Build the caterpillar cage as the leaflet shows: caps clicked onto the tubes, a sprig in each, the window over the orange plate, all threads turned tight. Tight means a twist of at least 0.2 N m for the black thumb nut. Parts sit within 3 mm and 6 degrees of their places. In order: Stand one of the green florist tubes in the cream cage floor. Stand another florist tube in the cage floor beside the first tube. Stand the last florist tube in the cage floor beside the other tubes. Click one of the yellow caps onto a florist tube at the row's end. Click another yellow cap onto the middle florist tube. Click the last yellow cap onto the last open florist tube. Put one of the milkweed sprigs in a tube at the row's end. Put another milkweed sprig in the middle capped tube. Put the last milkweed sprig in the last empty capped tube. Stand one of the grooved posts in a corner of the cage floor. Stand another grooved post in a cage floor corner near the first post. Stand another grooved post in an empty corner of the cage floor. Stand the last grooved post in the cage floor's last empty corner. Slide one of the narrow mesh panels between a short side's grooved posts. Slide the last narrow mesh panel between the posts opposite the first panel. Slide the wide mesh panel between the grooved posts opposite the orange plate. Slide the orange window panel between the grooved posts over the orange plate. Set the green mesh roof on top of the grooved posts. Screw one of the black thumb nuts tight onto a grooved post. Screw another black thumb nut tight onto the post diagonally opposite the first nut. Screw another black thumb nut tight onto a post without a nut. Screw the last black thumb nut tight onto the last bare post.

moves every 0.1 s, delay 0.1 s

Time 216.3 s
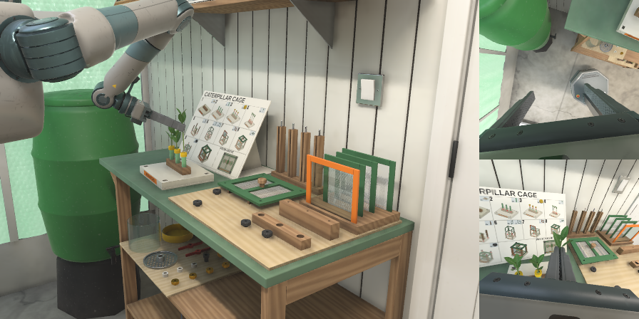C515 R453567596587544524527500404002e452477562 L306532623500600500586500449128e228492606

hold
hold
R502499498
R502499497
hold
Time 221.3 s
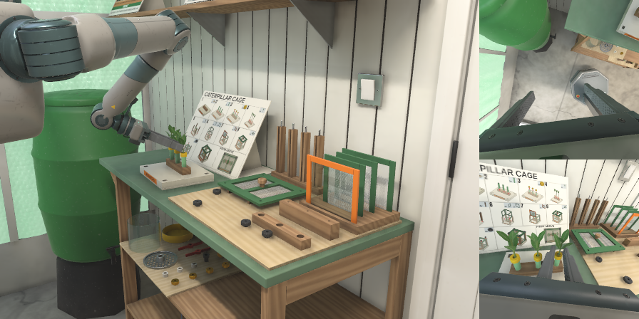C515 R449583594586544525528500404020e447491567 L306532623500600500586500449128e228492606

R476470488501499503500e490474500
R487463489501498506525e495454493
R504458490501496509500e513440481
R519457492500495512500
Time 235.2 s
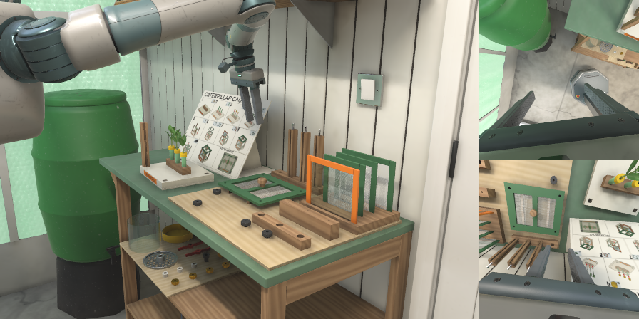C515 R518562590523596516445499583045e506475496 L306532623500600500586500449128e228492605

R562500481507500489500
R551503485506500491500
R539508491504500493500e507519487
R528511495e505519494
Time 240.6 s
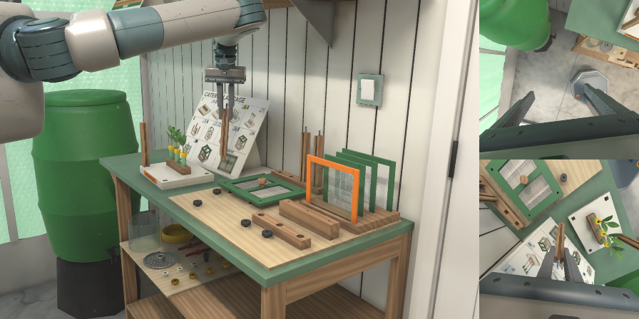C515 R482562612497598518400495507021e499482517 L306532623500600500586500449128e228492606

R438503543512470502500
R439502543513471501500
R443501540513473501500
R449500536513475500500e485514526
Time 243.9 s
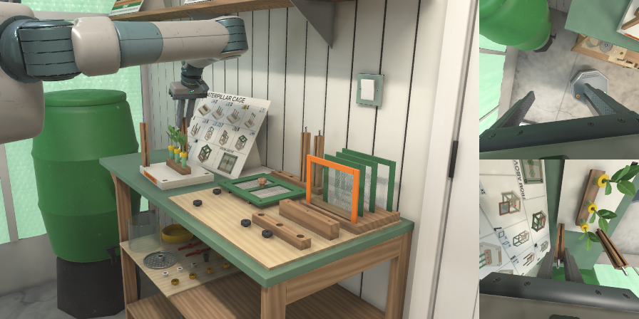C515 R446574636478591536414500449021e491496534 L306532623500600500586500449128e228492606

hold
R501499498
hold
hold
R500499498500500500524
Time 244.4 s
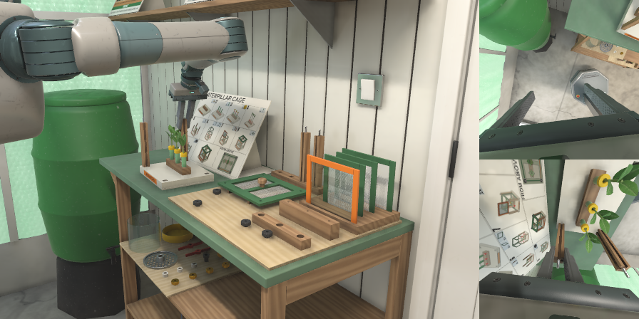C515 R446575636478591536414500449021e491496533 L306532623500600500586500449128e228492606

hold
hold
hold
hold
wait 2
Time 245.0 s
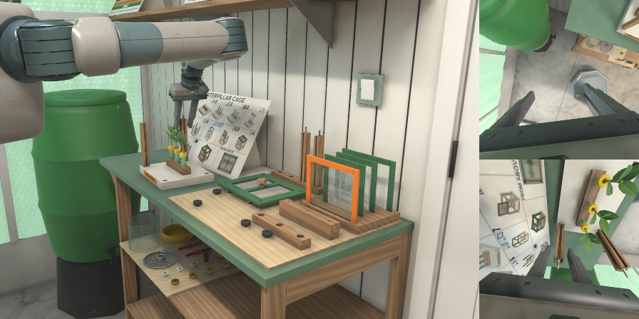C515 R446575636478591536414500449045e491496533 L306532623500600500586500449128e228492606

hold
R502487497
R503475495
R505462493
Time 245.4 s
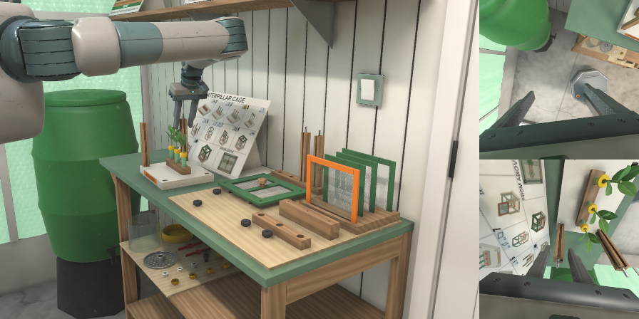C515 R447572636478591536414500449045e491495533 L306532623500600500586500449128e228492606

R508460489500499499500
R516466484501495495500e507479486
R527475478501490491500e510481481
R541487470501483486500e515487473
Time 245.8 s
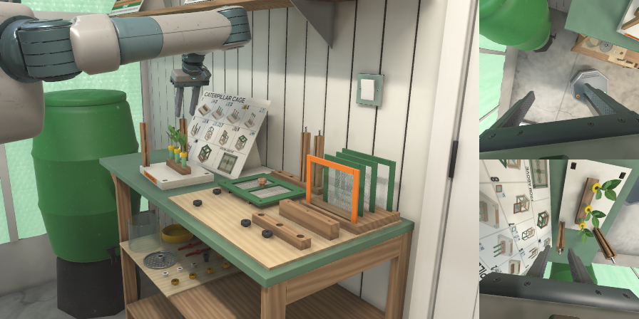C515 R451561632481591536417504445045e494488528 L306532623500600500586500449128e228492606

R553496463501478483500e518491468
R562500458501474480500
R566502456500473479500
R566501455499472479500
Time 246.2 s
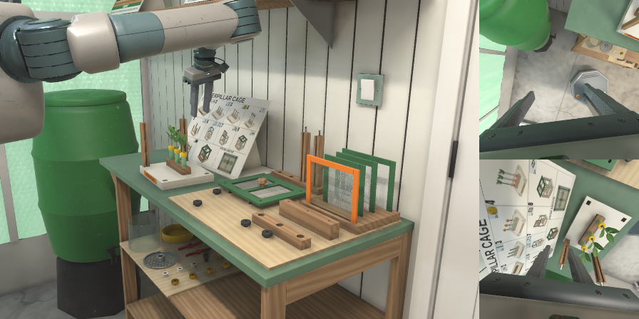C515 R469560620491594534436521426045e500485516 L306532623500600500586500449128e228492606

R566500455498473479500
R566500456498473479500
R567500456497473479500e514498460
R567500455495472479500e512497461
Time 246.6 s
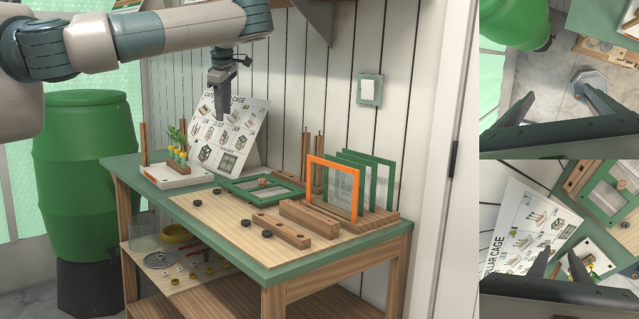C515 R491560607503595531468531410045e506485502 L306532623500600500586500449128e228492605

R566500455494472480500e510497463
R566501455493472480500e509500464
R566502455493473480500e508501464
R567502456492473480500
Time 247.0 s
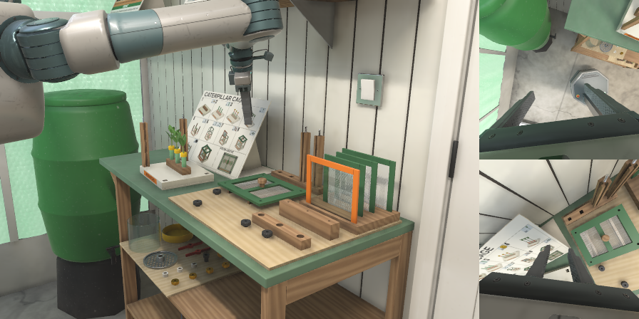C515 R512561593515595528504528404045e510485489 L306532623500600500586500449128e228492606

R567502456491473480500
R566501458490473481500
R563500460490474481500
R555501467491477484500
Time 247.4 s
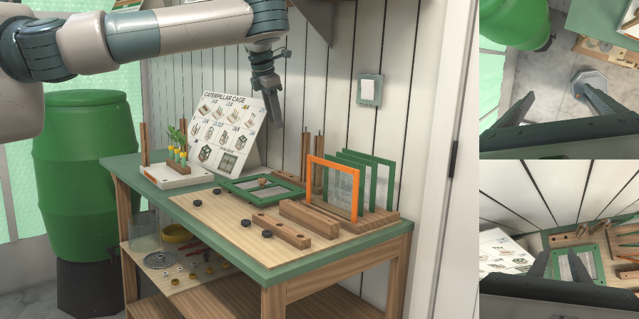C515 R534562579527593525538514408045e511486478 L306532623500600500586500449128e228492606

R545504474492481487500e501501484
R534508484494487491500e501504495
R525512491496492494500e500503500
R515510496498496496500
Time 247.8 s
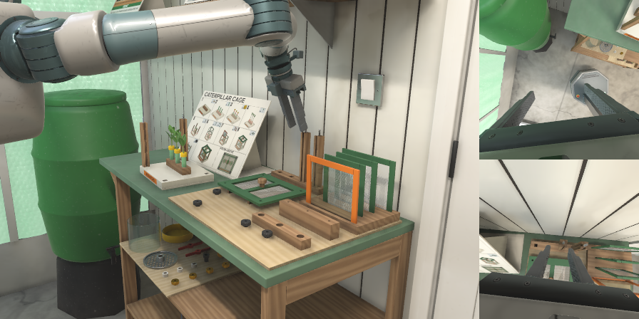C515 R547564573534591524554502416045e512487473 L306531623500600500586500449128e228492606

hold
hold
hold
hold
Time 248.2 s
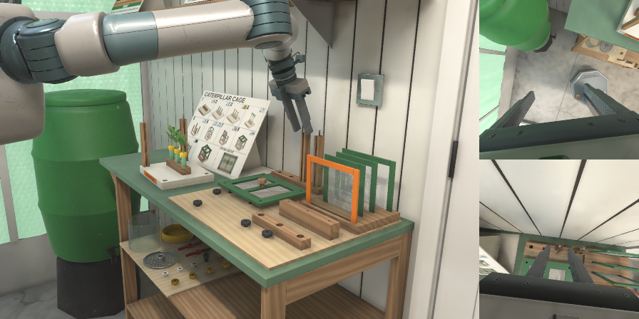C515 R549565573535591524556500417045e512488474 L306532623500600500586500449128e228492606

R499500499
hold
R498501500
hold
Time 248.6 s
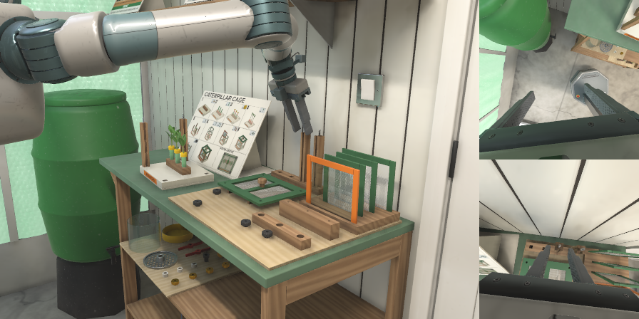C515 R549566573535591524556500417045e512488474 L306532623500600500586500449128e228492606

hold
R499499500
hold
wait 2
R504508501
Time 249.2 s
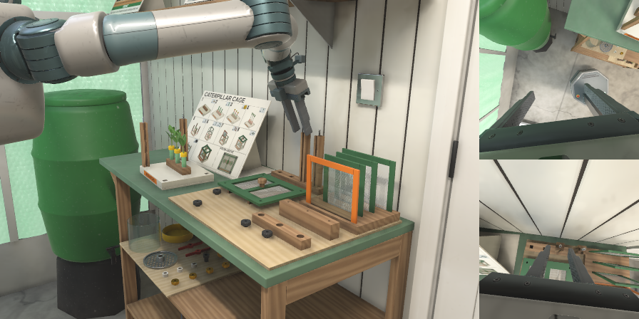C515 R549566573535591524556500417045e512488474 L306532623500600500586500449128e228492606

R507517504
R510524505
R510524506
R507517503
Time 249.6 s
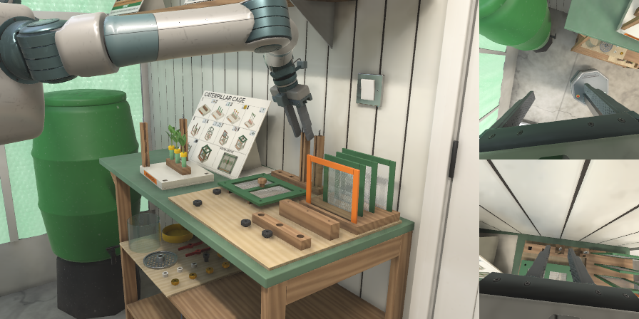C515 R551572575535591523556500417045e512491477 L306532623500600500586500449128e228492606

hold
R501502500
R500499499500500500460
R500499499500500500460
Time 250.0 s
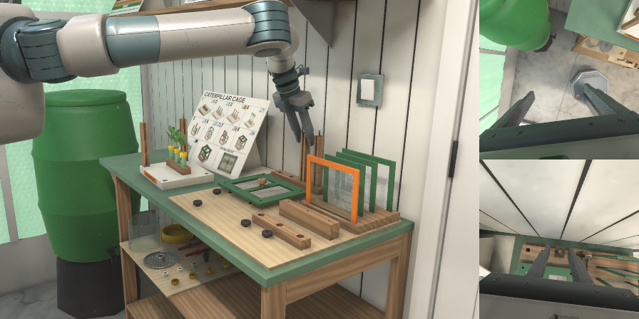C515 R552575575535591524556500417028e512492478 L306532623500600500586500449128e228492606

R500499499500500500472
hold
hold
R499499499
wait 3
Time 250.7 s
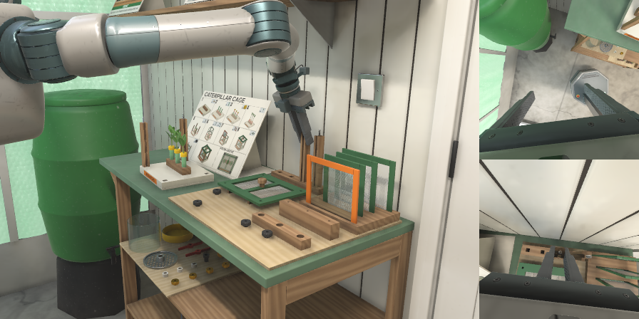C515 R552575575535591523556500417021e512492478 L306532623500600500586500449128e228492606

hold
hold
hold
R500498499
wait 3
R499495499
R499491499
R499487499
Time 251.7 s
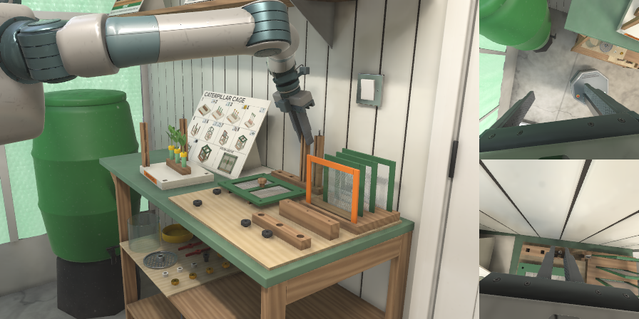C515 R552574575535591523556500417021e512491478 L306532623500600500586500449128e228492606

R499486499
R499485499
R499484499
R496479499500501500500
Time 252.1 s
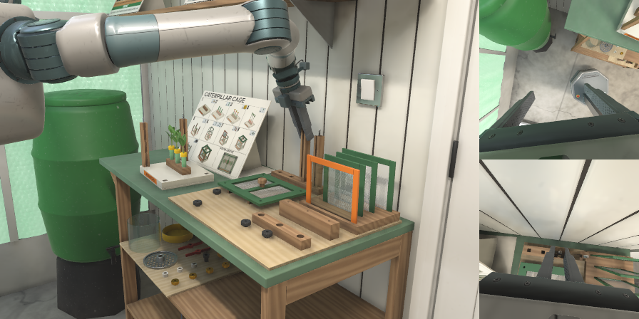C515 R552570575535591523556500417021e512490477 L306532623500600500586500449128e228492606

R490475499500504501500
R478477499500509503500
R464484499499514504500
R448493499499521506500e496486518
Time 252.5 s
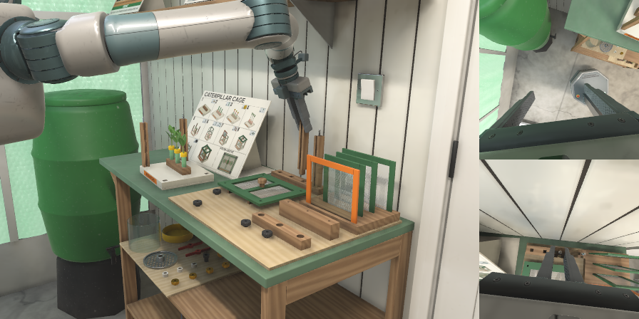C515 R548563575535591522551501414021e512487477 L306532623500600500586500449128e228492606

R435499499499526507500
R427502498498530507500
R423501499498531506500
R422500498498532505500
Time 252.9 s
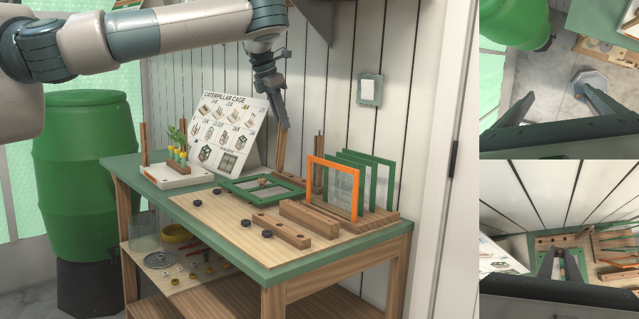C515 R528563575533594511525503403021e510483485 L306532623500600500586500449128e228492606

R422499498498532505500
R422499498498532504500e487489545
R423499498497532503500e484489549
R422500498497532502500e481489552
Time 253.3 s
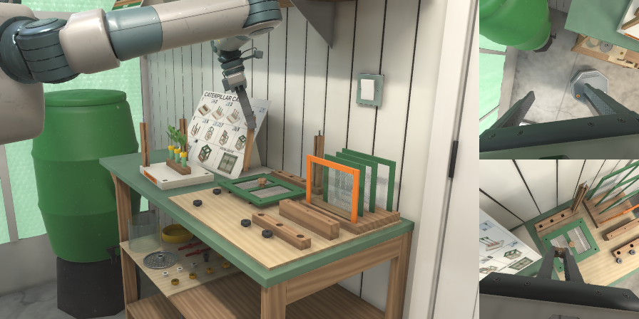C515 R504563575530595498489502401021e506479498 L306532623500600500586500449128e228492606

R422501498497532501500e478492554
R422502499497532499500
R423502499496532498500
R423501498496532497500
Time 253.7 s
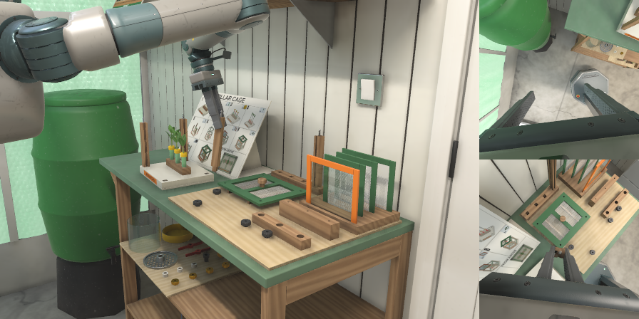C515 R479563575527595485455498411021e499476515 L306532623500600500586500449128e228492606

R424500498496532496500
R428499498496530496500e465496551
R434499498496528495500
R447501498497523496500
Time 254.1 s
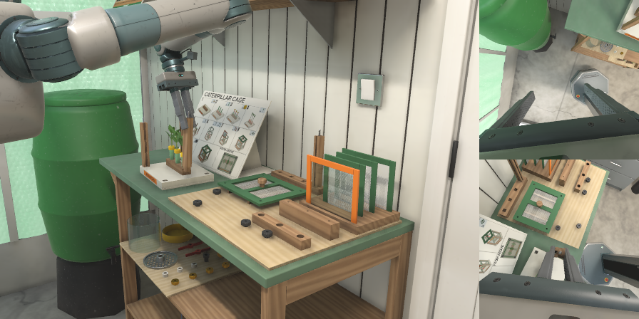C515 R454563575524593471427498432021e488475532 L306532623500600500586500449128e228492606

R459504498498518496500
R473511498499512498500
R483515498499507498500
R492514498
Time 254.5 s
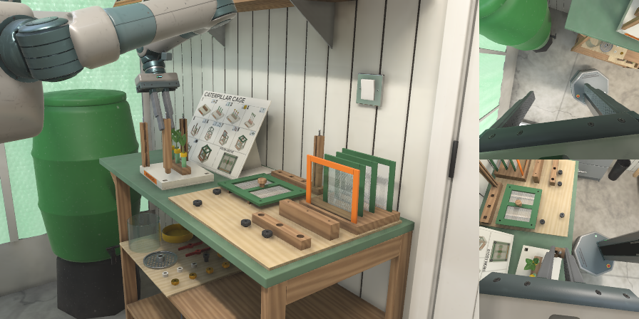C515 R441565574522591464415500447021e481477540 L306532623500600500586500449128e228492606

R497508498500501500500
hold
hold
R500499498
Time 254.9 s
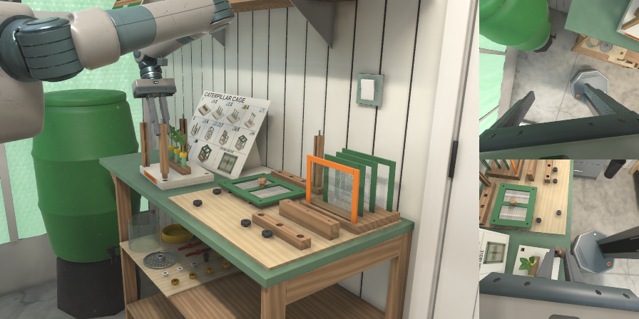C515 R440568574521591464414500449021e481478541 L306532623500600500586500449128e228492606

hold
R500499499
hold
R500501500
R501504500
R501506500
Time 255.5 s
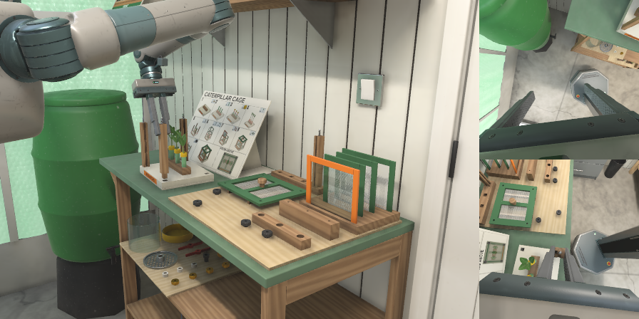C515 R440569575521591464414500449021e481478541 L306532623500600500586500449128e228492606

R501507499
R500507498
R500507498
R500507498
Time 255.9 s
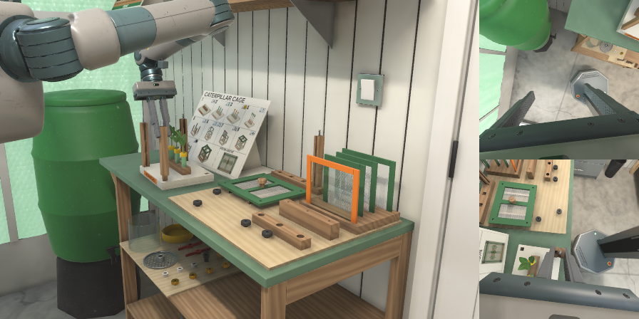C515 R440571575521591464414500449021e481480542 L306532623500600500586500449128e228492606

R500507499
R500507499
R500507499
hold
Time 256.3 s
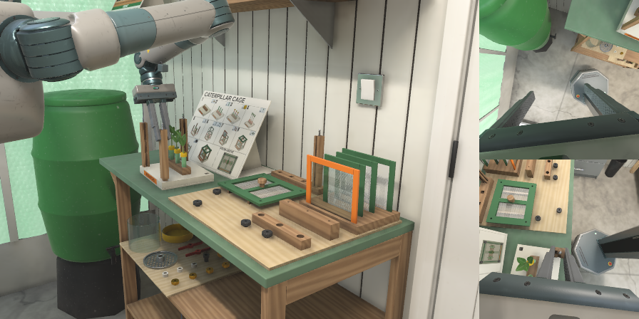C515 R440574575521591463414500449021e481482542 L306532623500600500586500449128e228492606

hold
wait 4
R501500498
hold
hold
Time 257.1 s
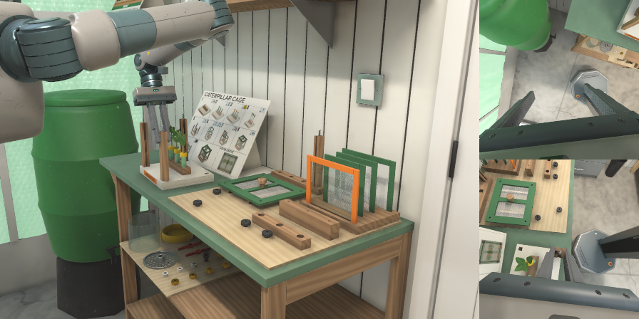C515 R440575575521591463414500449021e481482542 L306532623500600500586500449128e228492606

hold
R500499498500500500524
hold
hold
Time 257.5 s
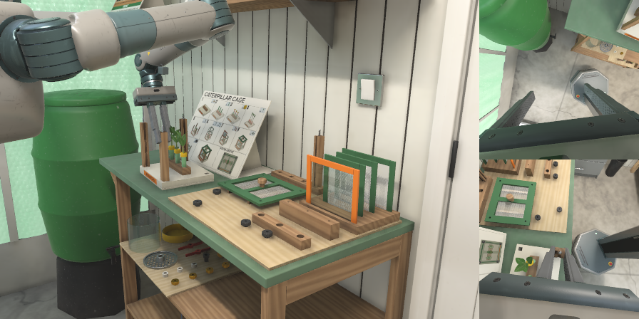C515 R440575575521591464414500449035e481482542 L306532623500600500586500449128e228492606

hold
hold
hold
hold
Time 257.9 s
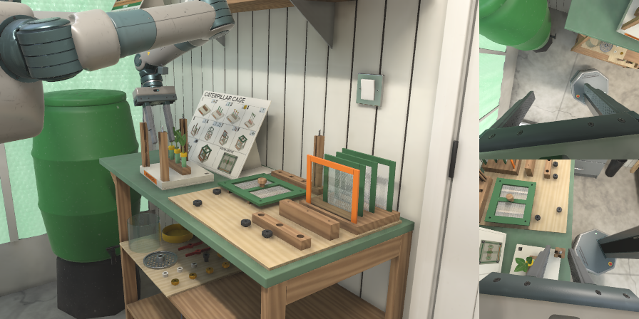C515 R440575574521591464414500449045e481482542 L306532623500600500586500449128e228492606

hold
hold
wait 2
R500488500
R499476502
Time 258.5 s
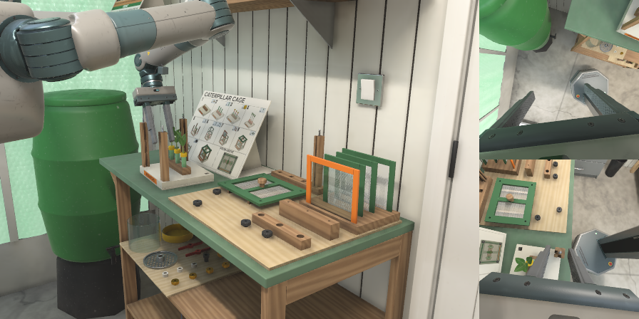C515 R440575574521591464414500449045e481482542 L306532623500600500586500449128e228492606

R499464503
R500460503500499500500e496475495
R507462499500495502500
R517467494501491504500
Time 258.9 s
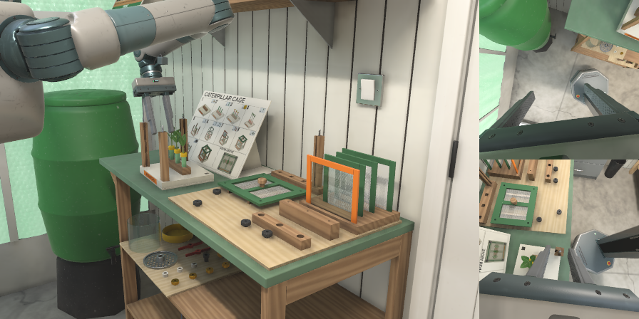C515 R440564576521591464414500448045e480475540 L306532623500600500586500449128e228492606

R533477488501484506500
R548485483502479507500
R561493482502474507500
R568497483503472506500e538505445
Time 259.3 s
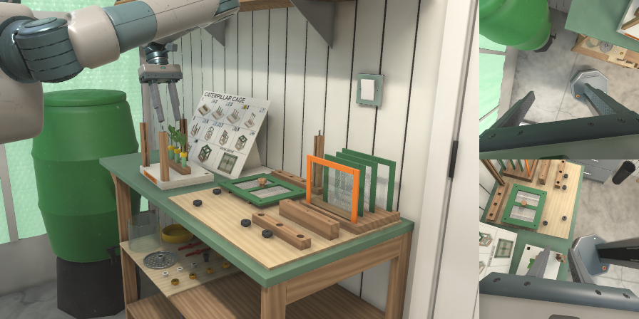C515 R450557573522593469425495434045e490473527 L306532623500600500586500449128e228492606

R572501486504472505500e535507444
R573502488504472503500
R573503490504472502500
R573504491504472501500
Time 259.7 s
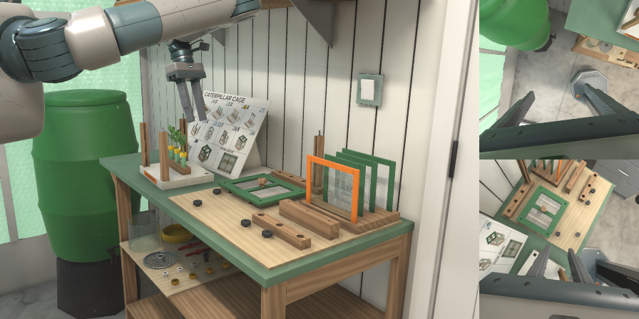C515 R473557569524595480450495414045e501475509 L306532623500600500586500449128e228492605

R574505491504472500500
R574505491504472499500e519513446
R574505491504471498500e516513446
R573504490504471497500e513513448
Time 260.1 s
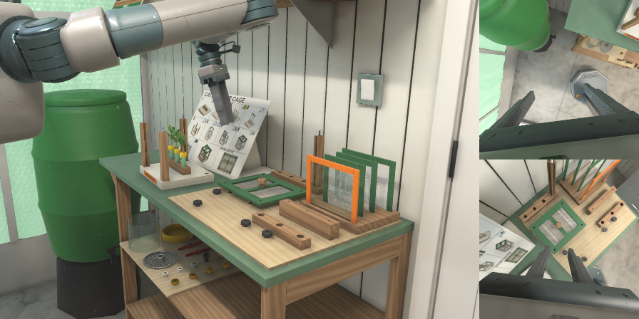C515 R497559567527596492479498402045e508480491 L306532623500600500586500449128e228492605

R573504490503471497500e510513452
R573504489503471496500
R573503489502471495500
R573503489502471494500
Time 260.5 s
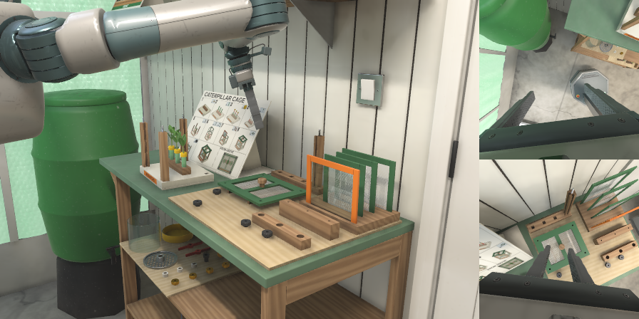C515 R520560564530595505511502401045e511484475 L306532623500600500586500449128e228492606

R571502489502472493500
R569502490502473493500
R561503492502477493500
R551505494502481493500e500507485
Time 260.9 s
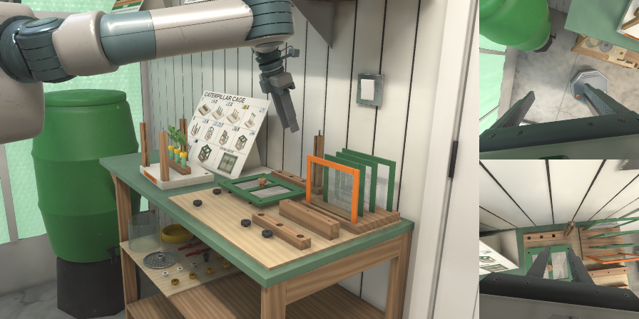C515 R543562561533593517541502409045e512489464 L306532623500600500586500449128e228492606

R538509498501486495500
R527511500501491496500
R516508501
R507505500
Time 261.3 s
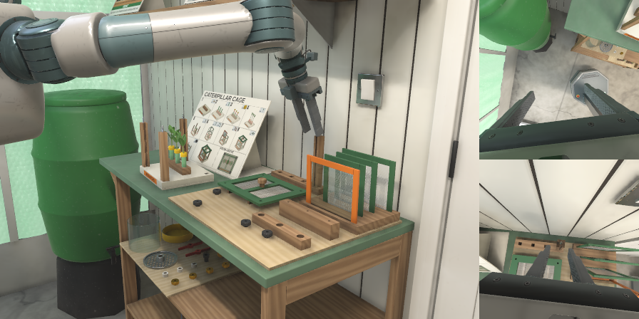C515 R556565560534591523555500416045e512491462 L306532623500600500586500449128e228492606

R502501500500499499500
hold
R499499499
hold
hold
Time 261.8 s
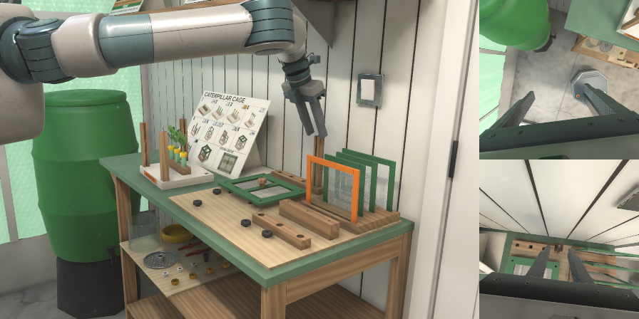C515 R557566560535591523556500417045e512491463 L306532623500600500586500449128e228492606

hold
R498499500
hold
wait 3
R503508502
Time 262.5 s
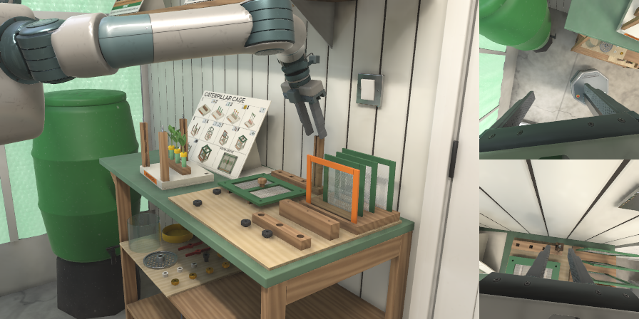C515 R557566560535591523556500417045e512491463 L306532623500600500586500449128e228492606

R506517504
R509524506
R509524506
R506517504
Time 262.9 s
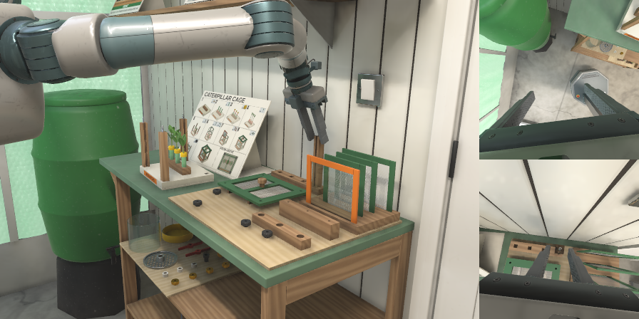C515 R560572562535591523556500417045e513493466 L306532623500600500586500449128e228492606

hold
hold
R499499499501500500460
R499499499501500500460
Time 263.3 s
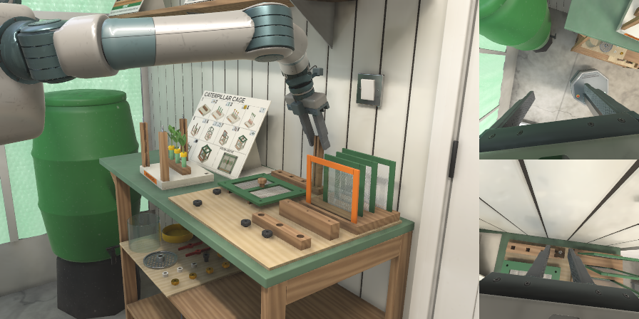C515 R560575563535591524556500417041e513494467 L306532623500600500586500449128e228492606

R500499499500500500460
hold
hold
hold
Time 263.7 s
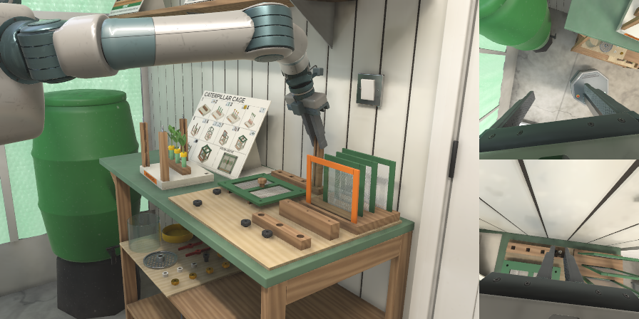C515 R561575563535591524556500417021e513494467 L306532623500600500586500449128e228492606

R499499499
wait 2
R499495499
R499492499
R499488499
R499487499
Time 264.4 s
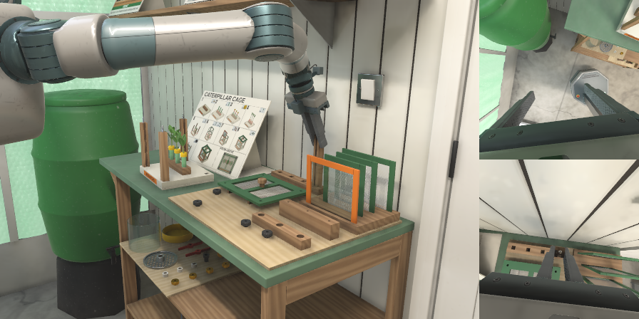C515 R560573563535591523556500417021e513494467 L306532623500600500586500449128e228492606

R499486499
R499485499
R497480500
R494476502
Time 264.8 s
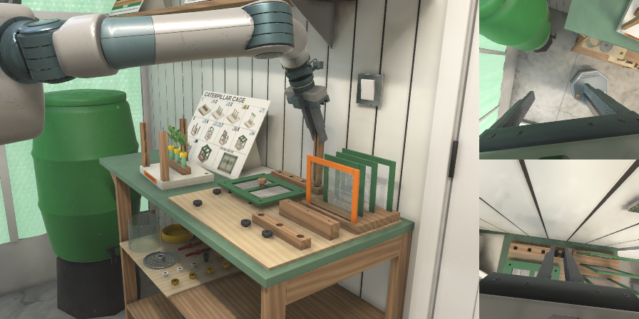C515 R560569563535591523556500417021e513492466 L306532623500600500586500449128e228492606

R484476505
R473481509500501500500
R457491515e499490510
R445498520500501500500
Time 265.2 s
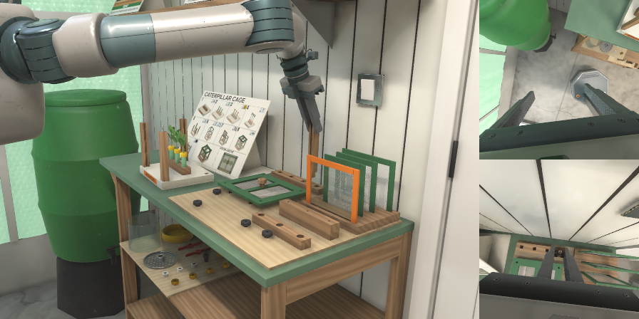C515 R553562565535591523555500417021e512490467 L306531622500600500586500449128e228492606

R436501523500501500500
R431501525
R430500524500501500500
R430499525500501501500e496490536
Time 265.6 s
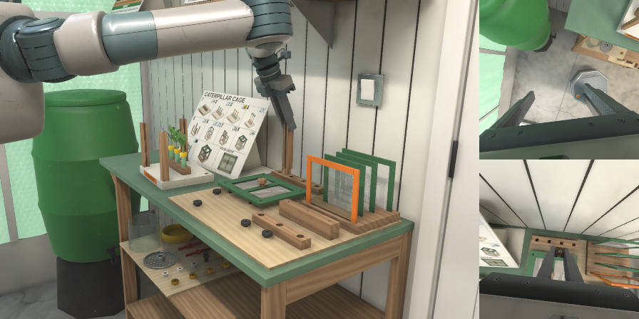C515 R532563573536590523555500416021e512487473 L306532623500600500586500449128e228492606

R431499524e495490539
R431500525500501501500e493489543
R430501525e491492547
R430502524500501500500e489493550
